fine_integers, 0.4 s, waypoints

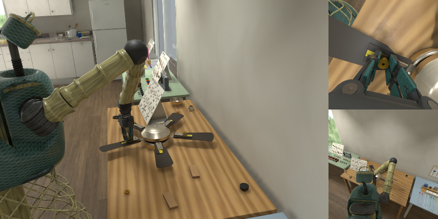R 575 -18 861, 0 0 -100, 100 -2 0, 23. Base. Camera -87 -1488 1708, 50 78 -39, 83 -55 -4
57479,-1831,86069,-22433,-21975,-77,2329,0,0,0

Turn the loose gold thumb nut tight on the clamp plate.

57449,-1772,86063,-29547,-10416,-78,1420,2,2,2
